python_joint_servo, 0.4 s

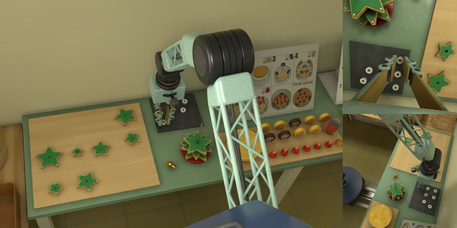R joints -4 48 94 0 37 4, 867 55 45, 1 0 -100, 0 100 0, 21. Torso joints 148. Base. Camera -92 374 1424, 57 -21 -80, -24 -97 8
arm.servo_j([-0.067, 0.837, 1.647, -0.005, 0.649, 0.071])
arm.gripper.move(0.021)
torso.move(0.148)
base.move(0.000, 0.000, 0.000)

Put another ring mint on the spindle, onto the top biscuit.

arm.servo_j([-0.049, 0.716, 1.683, -0.003, 0.738, 0.052])
arm.gripper.move(0.017)
